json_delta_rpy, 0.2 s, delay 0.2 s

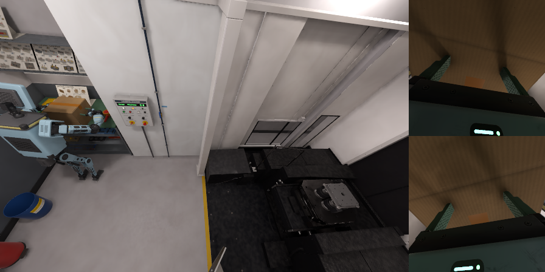R 497 -152 1051, -3 100 4, -100 -3 0, 110. L 480 219 1053, 3 -100 2, 100 3 0, 110. Base. Camera -857 -1748 2476, 63 -5 -78, 5 -99 11

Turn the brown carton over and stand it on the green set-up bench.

{"right": {"position": {"x": 1.2, "y": -1.1, "z": 22.8}, "rotation": {"roll": 0.2, "pitch": 5.6, "yaw": 0.2}}, "left": {"position": {"x": 1.9, "y": 1.4, "z": 22.2}, "rotation": {"roll": -0.8, "pitch": 6.0, "yaw": 0.3}}}
